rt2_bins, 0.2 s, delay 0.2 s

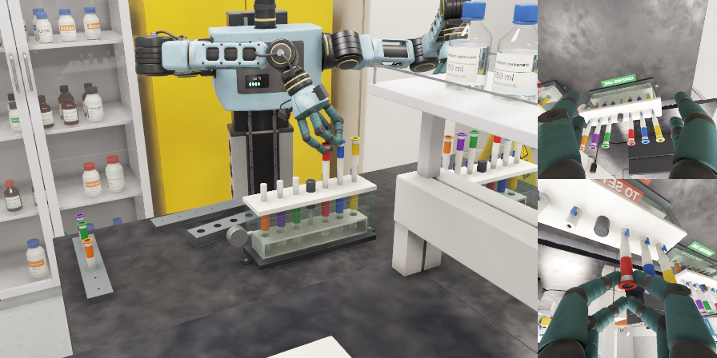R 547 54 248, 42 39 -82, -66 75 3, 8, tips 18 -12 130, 19 12 131, -19 5 128, -19 -5 127. L 340 462 292, 26 0 -97, 0 100 0, 112, tips 19 66 131, 19 -66 131, -19 -66 131, -19 66 131. Base. Camera 1608 -273 615, -91 16 -38, 18 98 -3

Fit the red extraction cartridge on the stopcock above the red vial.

0 128 128 128 128 128 128 227 128 120 131 128 140 133 128 137 132 128 119 132 128 128 128 128 128 128 0 128 128 128 128 128 128 128 128 128 128 128 128 128 128 128
